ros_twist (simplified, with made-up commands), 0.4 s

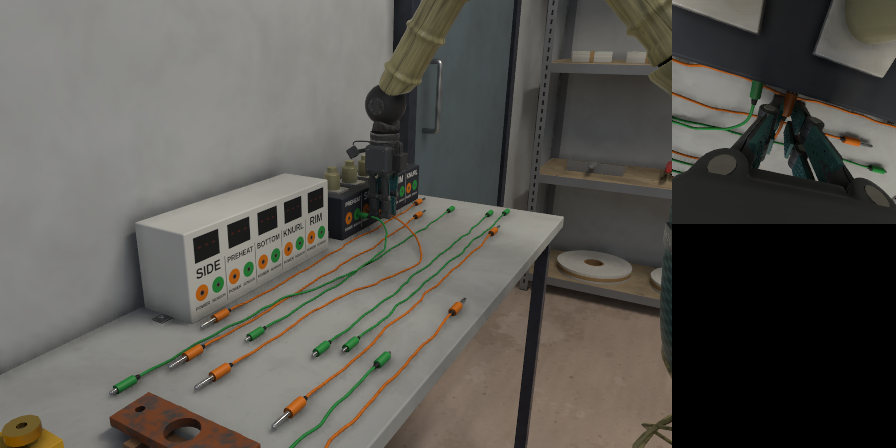R 667 -418 55, 1 -1 -100, -28 -96 1, 12. Camera 423 799 433, 26 -91 -32, -96 -28 -1

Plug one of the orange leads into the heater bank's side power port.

twist: {linear: {x: 0.022, y: -0.005, z: 0.001}, angular: {x: 0.00, y: 0.00, z: 0.00}}
gripper: {position: 0.000}
